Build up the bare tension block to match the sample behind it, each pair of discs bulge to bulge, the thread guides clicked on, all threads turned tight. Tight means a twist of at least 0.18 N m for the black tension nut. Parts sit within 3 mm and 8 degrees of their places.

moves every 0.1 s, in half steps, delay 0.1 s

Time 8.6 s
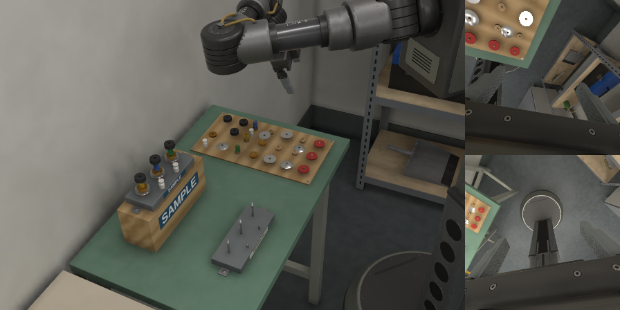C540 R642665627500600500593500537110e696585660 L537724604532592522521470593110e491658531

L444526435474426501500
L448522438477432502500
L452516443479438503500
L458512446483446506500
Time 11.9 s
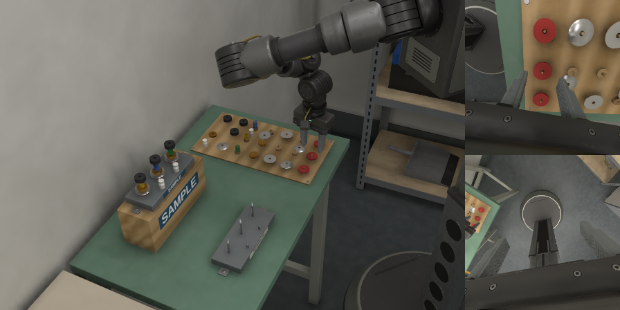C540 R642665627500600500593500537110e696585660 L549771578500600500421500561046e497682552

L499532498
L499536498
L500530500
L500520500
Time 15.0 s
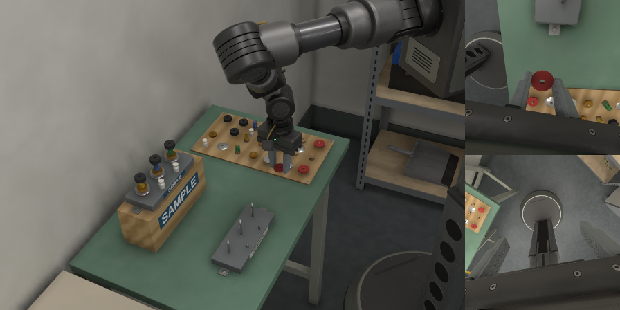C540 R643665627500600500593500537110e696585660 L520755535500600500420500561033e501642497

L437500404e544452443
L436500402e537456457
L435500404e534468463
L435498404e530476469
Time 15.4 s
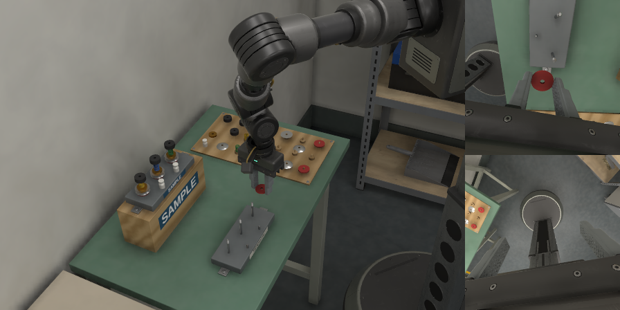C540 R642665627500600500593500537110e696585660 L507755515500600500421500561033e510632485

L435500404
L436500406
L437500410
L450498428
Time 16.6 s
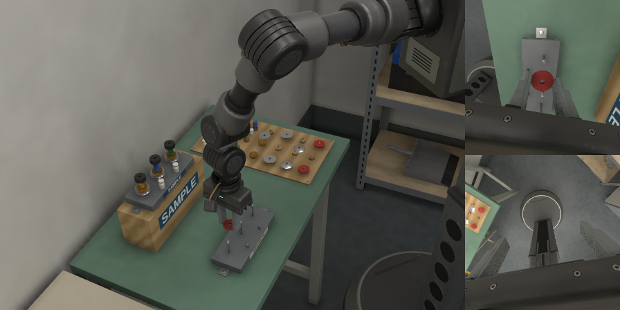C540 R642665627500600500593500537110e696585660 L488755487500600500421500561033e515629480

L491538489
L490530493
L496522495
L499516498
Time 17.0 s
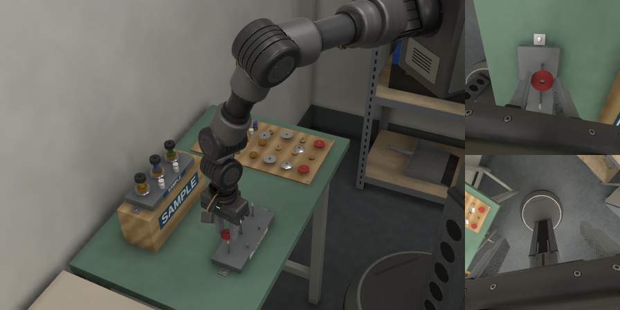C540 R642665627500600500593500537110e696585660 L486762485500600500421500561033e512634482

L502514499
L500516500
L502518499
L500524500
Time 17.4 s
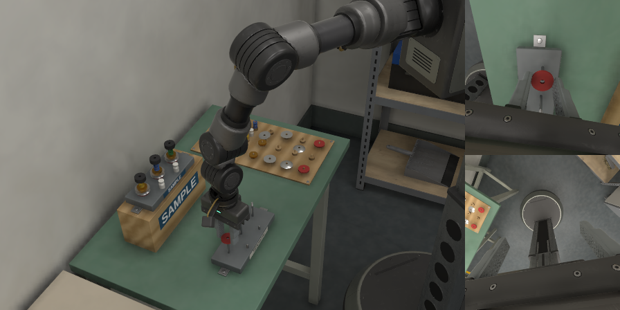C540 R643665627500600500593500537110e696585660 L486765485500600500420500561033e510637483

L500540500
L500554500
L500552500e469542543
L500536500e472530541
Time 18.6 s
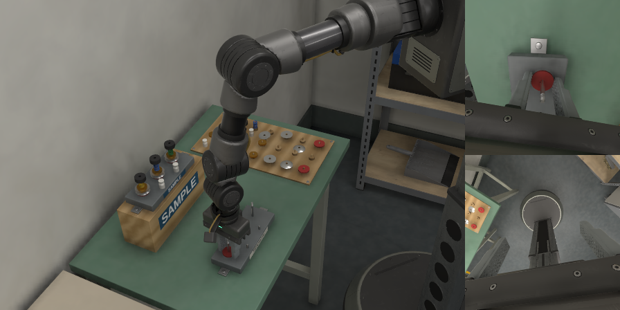C540 R642665627500600500593500537110e696585660 L486778485500600500421500561034e503647493

hold
L500488500
L500470500e512470483
L502442499e523448468
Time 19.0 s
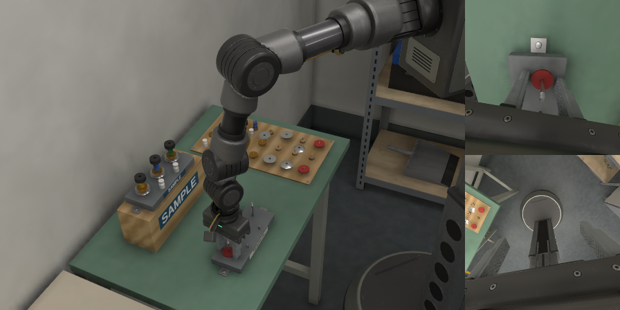C540 R642665627500600500593500537110e696585660 L486776485500600500421500561041e503646493

L503412501e536422458
L514408522
L536432556
L557466586502498499505
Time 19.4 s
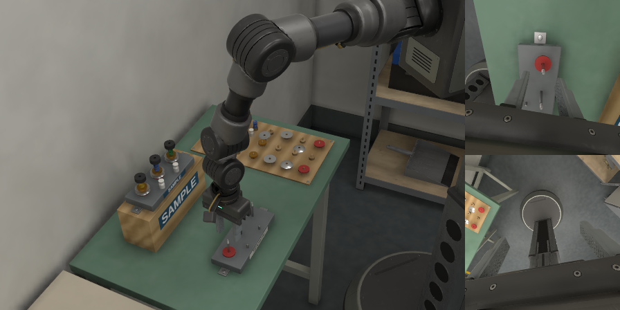C540 R642665627500600500593500537110e696585660 L488760488500600500420500561041e509633485

L564486598
L563494601
L564498598499498498500
L565500596
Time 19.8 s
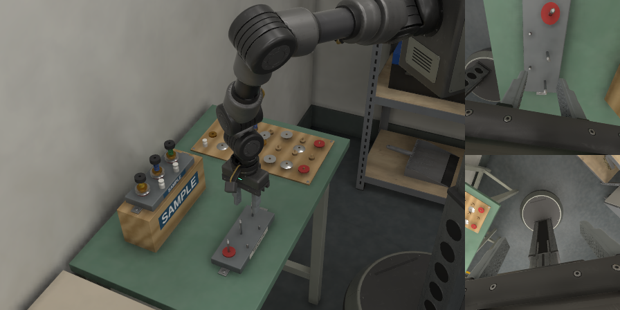C540 R642665627500600500593500537110e696585660 L500757507500600500420500560046e510629486

L569500598
L567500599
L565500600500498500500
L566500602
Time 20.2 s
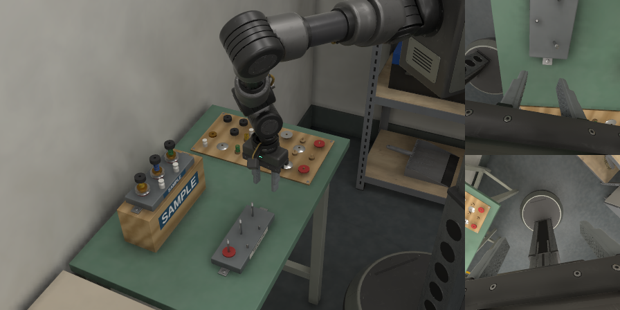C540 R643665627500600500593500537110e696585660 L512757524500600500419500559046e505634491

L565500600
L565500600
L564500598
L566500597500498500500
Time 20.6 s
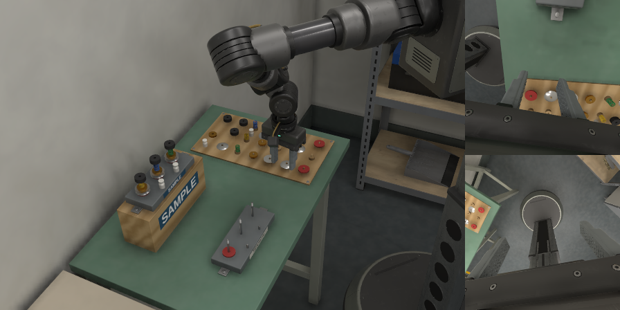C540 R642665627500600500593500537110e696585660 L526757547500600500419500558046e498648504

L566500597e476592632
L565502600500498500500e488586653
L565504600e500572669
L569508598500498500500e511548679
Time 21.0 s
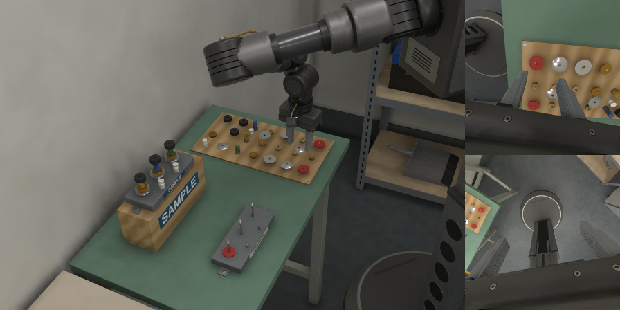C540 R642665627500600500593500537110e696585660 L539757566500600501418500558046e493665529

L566514597e525524682
L562528593498496501500e533510670
L556546584e542516641
L541554562e539526590
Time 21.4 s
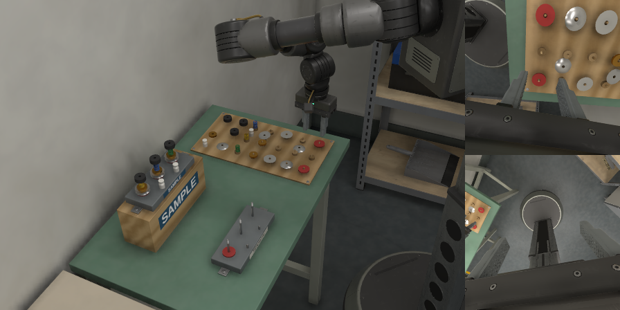C540 R642665627500600500593500537110e696585660 L551760584500600500418500557046e496672564

L525554535
L510540513
L503520501
hold
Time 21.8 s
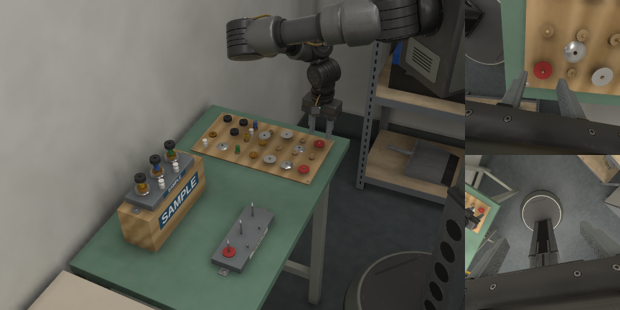C540 R643665627500600500593500537110e696585660 L556771593500600499417500556046e502678577

hold
hold
L500510500
L500522500
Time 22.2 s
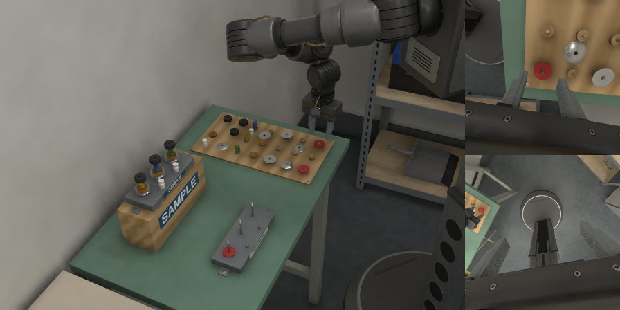C540 R643665627500600500593500537110e696585660 L557771593500600500417500556046e502678576

L497532499
L499536498
L499530498
L502520499
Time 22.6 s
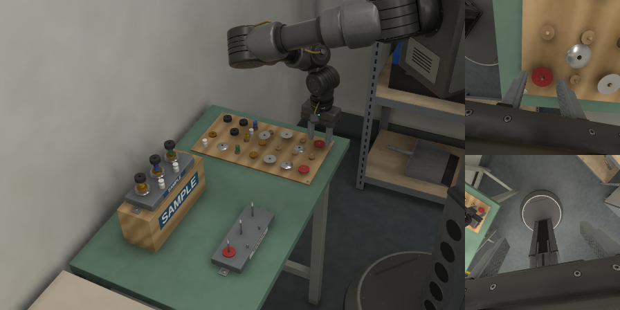C540 R642665627500600500593500537110e696585660 L556777593500600500417500556046e503682575

L501508502
hold
hold
L499500498500500500483
hold
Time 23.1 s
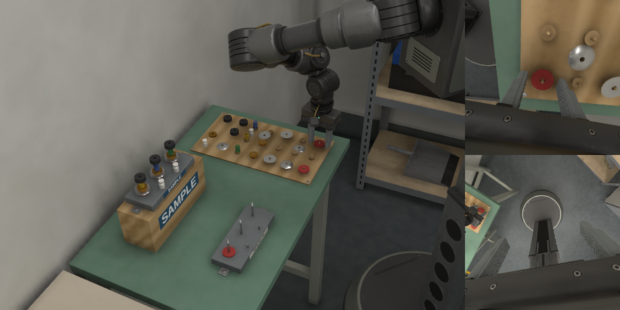C540 R643665627500600500593500537110e696585660 L556780593500600500417500556046e504684574

L500500500
hold
hold
hold
L500480500500500500494
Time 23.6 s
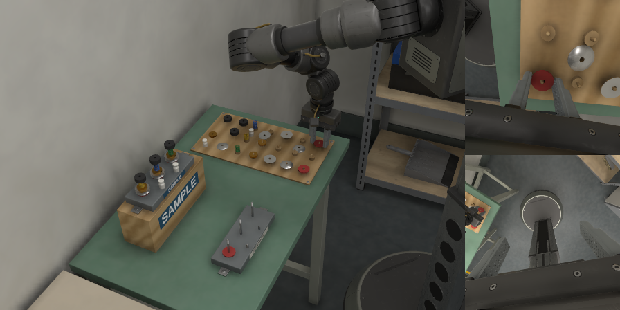C540 R642665627500600500593500537110e696585660 L556780593500600500417500556033e504684574

L499458498
L495426494
L489410481e478440501
L471416456e467436467
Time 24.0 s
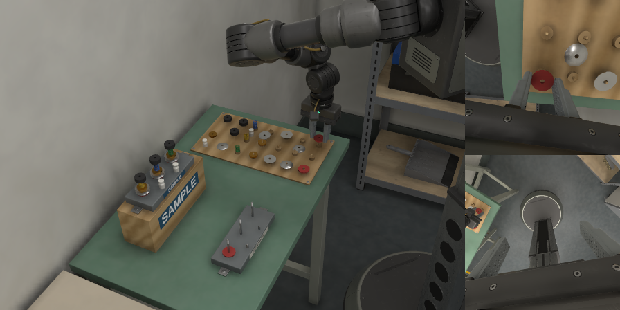C540 R642665627500600500593500537110e696585660 L556772592500600500417500556033e502679574

L453438429e457444419
L439462409
L434480403
L434492403
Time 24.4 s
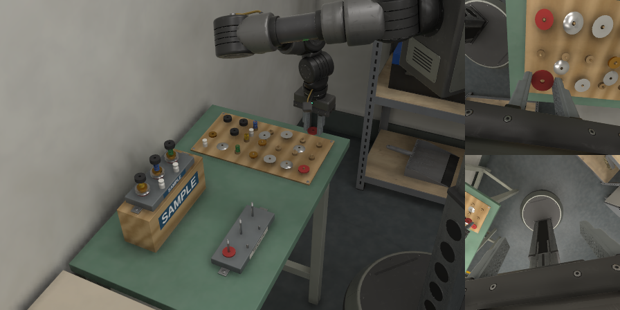C540 R643665628500600500593500537110e696585660 L548758580500600500417500556033e494668560

L434496403
L435498404
L434500403
L434500403
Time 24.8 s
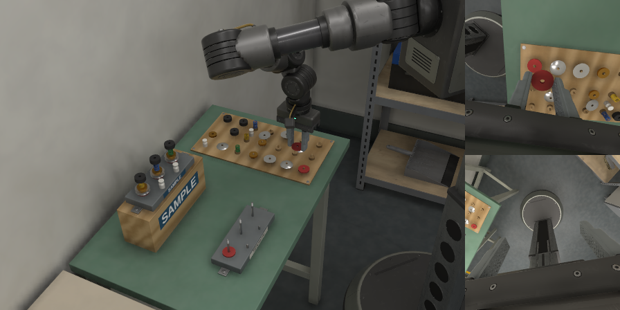C540 R642665627500600500593500537110e696585660 L535757560500600500417500556033e492660526

L433500401
L434498403e549442377
L434498403
L435500404
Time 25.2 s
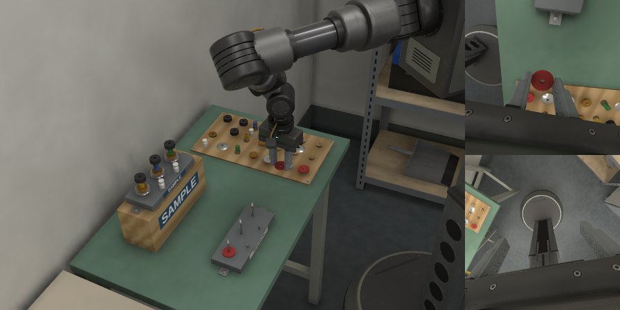C540 R642665627500600500593500537110e696585660 L521757541500600499417500556033e500647498

L434500403
L435502404
L434504403e541474451
L435508404
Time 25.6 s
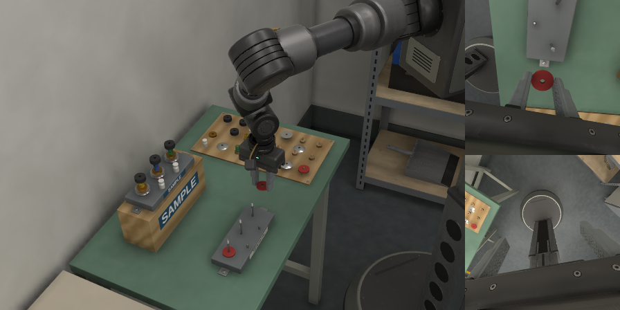C540 R643665627500600500593500537110e696585660 L510757523500600500417500556033e510639483

L438510412
L452516432
L467520456
L485514481
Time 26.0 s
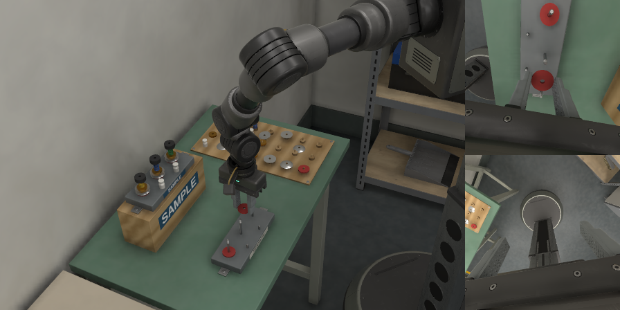C540 R643665627500600500593500537110e696585660 L496760503500600500417500556033e515636478

L496506491
L502500499
hold
hold
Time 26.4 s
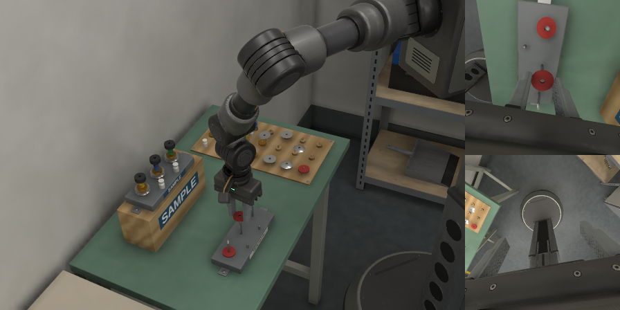C540 R642665627500600500593500537110e696585660 L494762501500600500417500556033e514637479

hold
L500504500
L500510500
L500514500
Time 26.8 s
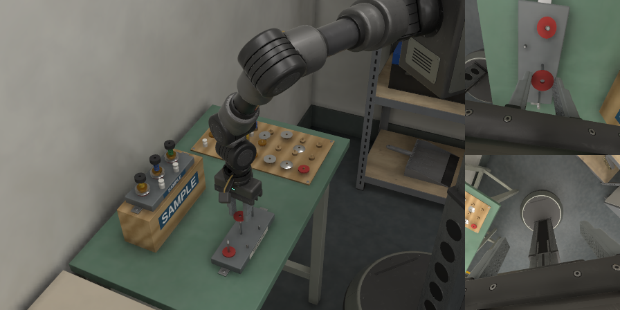C540 R642665627500600500593500537110e696585660 L494762501500600500417500556033e514637479

L500514500
L500522500
L502534499
L501548502e480534520
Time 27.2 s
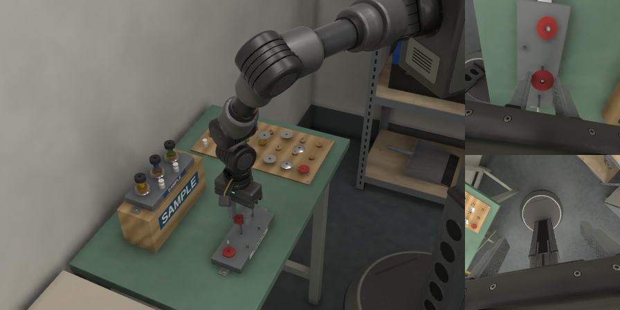C540 R643665627500600500593500537110e696585660 L494765500500600500417500556033e513639480

L498556501e473536532
L500548500e470526540
L502534499e472516539
L502514499
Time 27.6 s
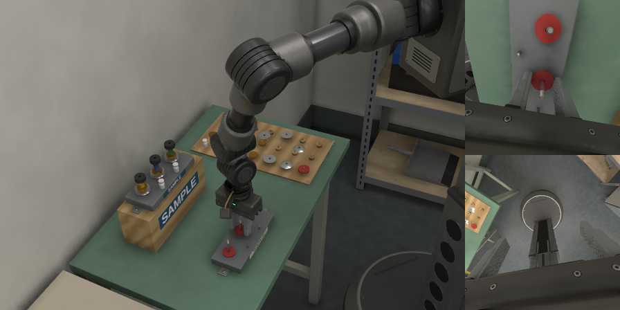C540 R642665627500600500593500537110e696585660 L494774501500600500417500556033e507646487

hold
hold
L500500500
hold
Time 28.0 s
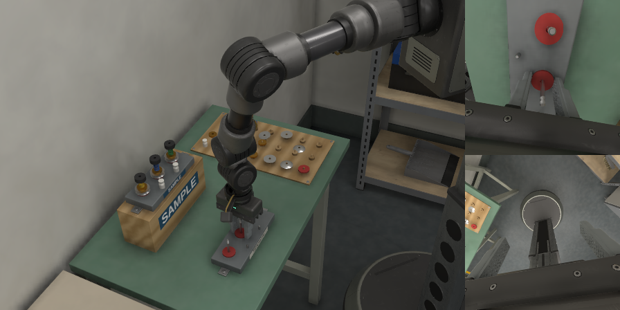C540 R642665627500600500593500537110e696585660 L494777501500600500417500556033e506647489

L500500500500500500510
L500498500500500500508
hold
hold
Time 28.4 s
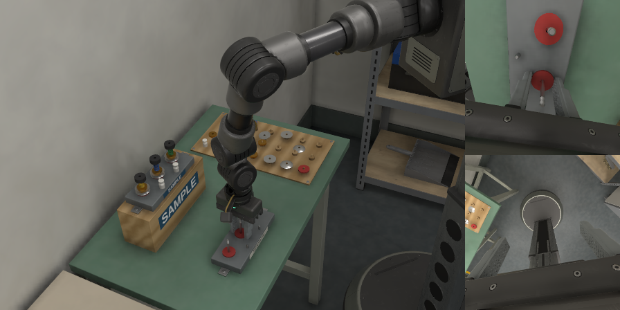C540 R642665627500600500593500537110e696585660 L494777501500600500417500556038e506647489

L502490499
L502472499e508478490
L500444500e520454476
L501414502e537438457
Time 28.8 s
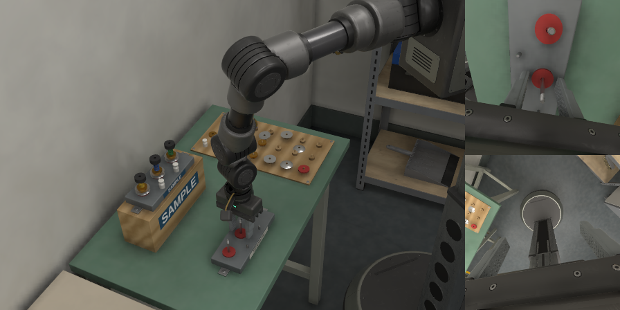C540 R642665627500600500593500537110e696585660 L494776501500600500417500556041e506645488

L515412519500504500500
L540432550500508500500
L560464578502516499505
L566482593502520499500
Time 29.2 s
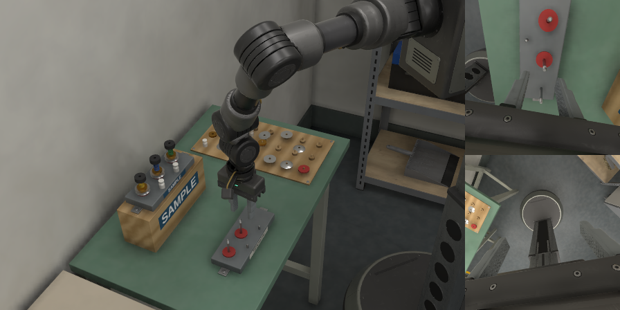C540 R642665627500600500593500537110e696585660 L496761503500600500418500557041e513634481

L570494596500522500500
L572498595499520498500
L570500591499518498500
L573498592500518500500
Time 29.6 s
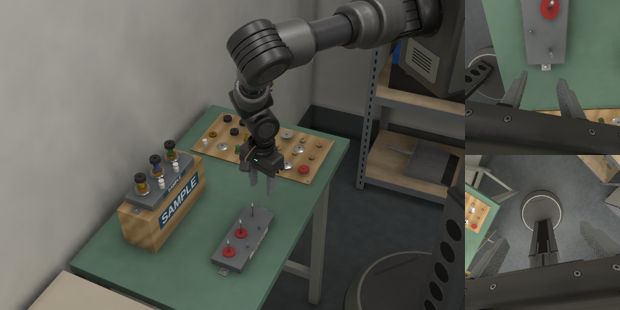C540 R642665627500600500593500537110e696585660 L511757523500600500427500569046e508637487

L573500592500520500500
L570504591500522500500
L570510596500526500500
L569516594500528500500
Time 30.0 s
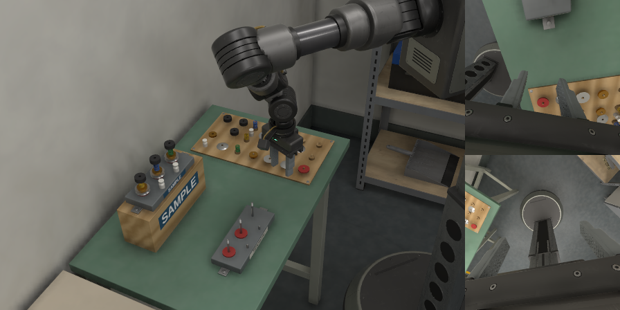C540 R643665627500600500593500537110e696585660 L525757541500600500438500578046e499647501

L566528588500524500500e469586639
L560546578
L544554559500504500500
L528556533
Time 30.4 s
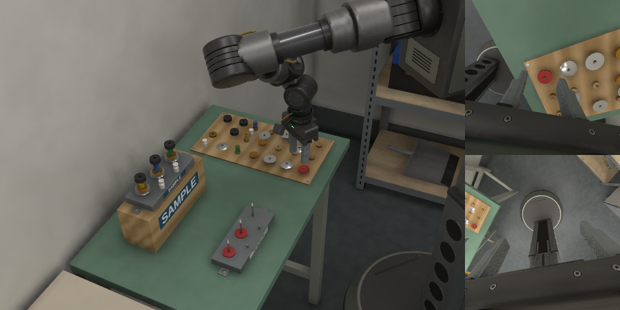C540 R642665627500600500593500537110e696585660 L538763559500600500450500587046e493664528

L511540510
L503520501
hold
hold
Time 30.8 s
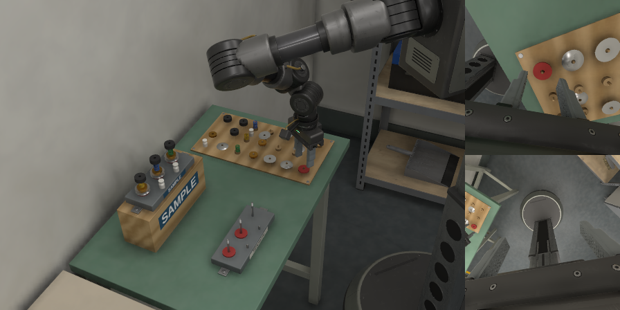C540 R642665627500600500593500537110e696585660 L542771564500600500450500587046e493672536

hold
hold
hold
L499510498
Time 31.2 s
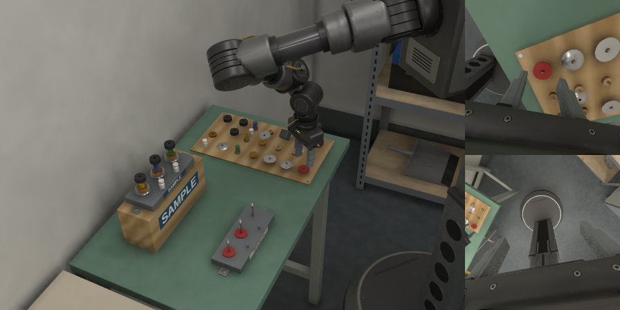C540 R643665627500600500593500537110e696585660 L542771564500600500450500587046e493672536

L499522498
L500534500
L501536502
L501530502
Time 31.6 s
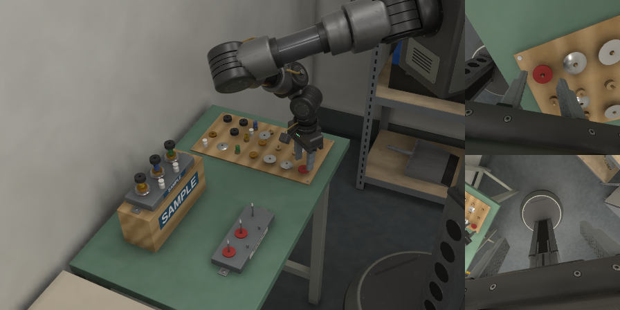C540 R642665627500600500593500537110e696585660 L541775564500600500450500587046e494674536

L500518500
L500508500
L500502500
hold
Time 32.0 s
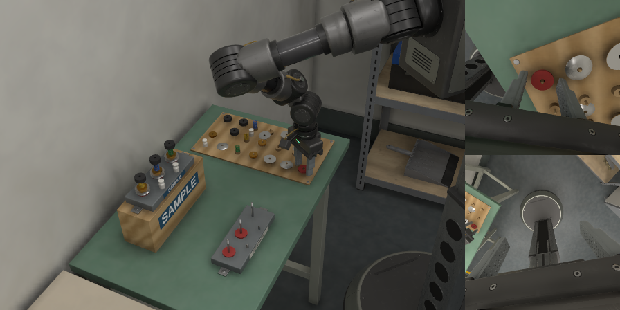C540 R642665627500600500593500537110e696585660 L541780564500600500450500587046e495676536

L500500500500500500483
hold
hold
hold
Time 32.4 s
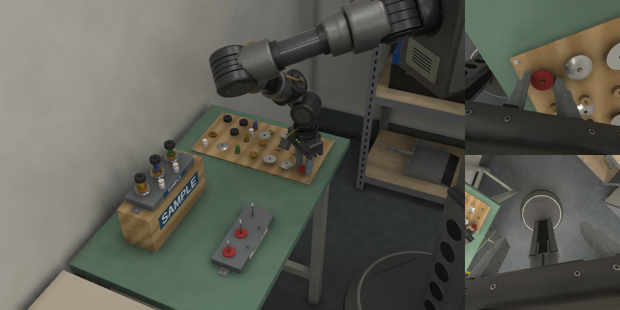C540 R642665627500600500593500537110e696585660 L541780564500600500450500587033e495676536

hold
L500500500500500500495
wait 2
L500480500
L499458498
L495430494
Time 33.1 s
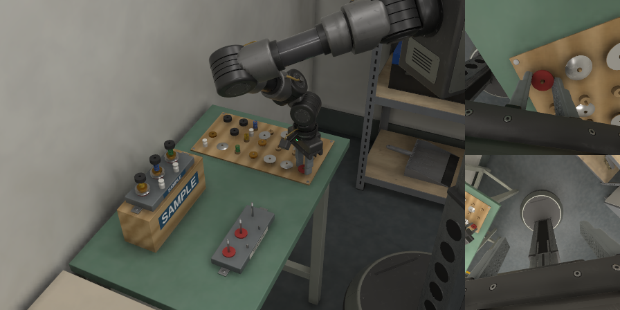C540 R642665627500600500593500537110e696585660 L541779564500600500450500587032e494676536

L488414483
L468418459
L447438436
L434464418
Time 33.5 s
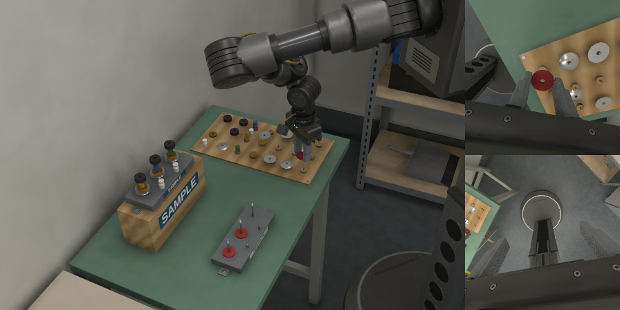C540 R643665627500600500593500537110e696585660 L538763560500600500450500587033e493665528

L427480412
L427492412
L425496413e542430400
L428500414e544442414
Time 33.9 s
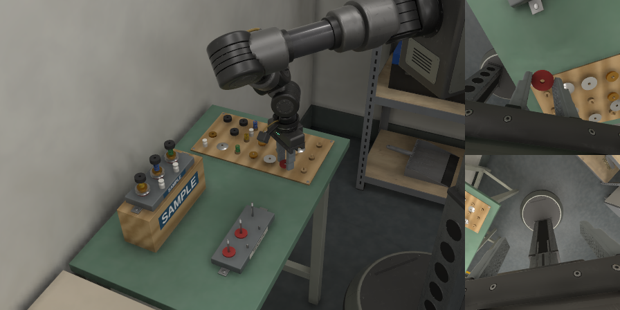C540 R642665627500600500593500537110e696585660 L525758543500600500450500587032e498649503

L425502413
L429508411
L432512417
L447516436
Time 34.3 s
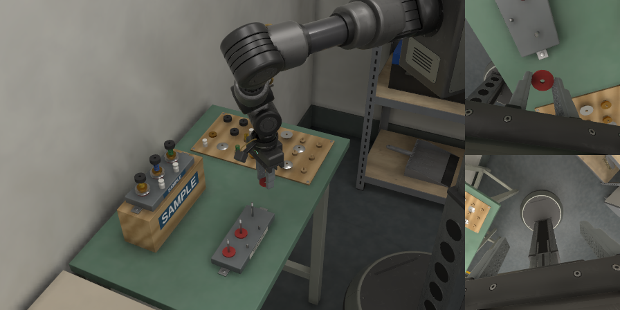C540 R643665627500600500593500537110e696585660 L510759526501600500450500587032e506639489

L466518458
L485514482
L496506495
hold
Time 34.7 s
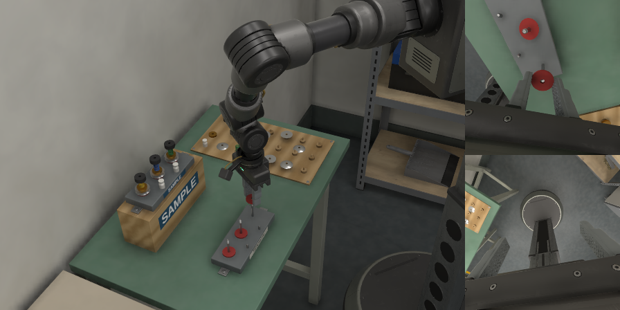C540 R642665627500600500593500537110e696585660 L502762516500600500450500587032e508637487

hold
hold
L501504502497500499500
L501510502494500496500
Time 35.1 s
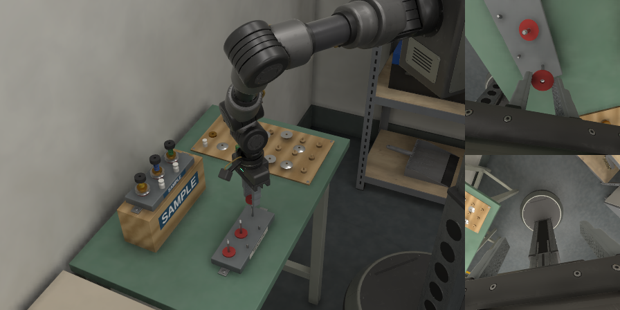C540 R643665627500600500593500537110e696585660 L502762516500600500450500587032e507637487

L501514502
L500514500497500499500
L500520500
L500528500
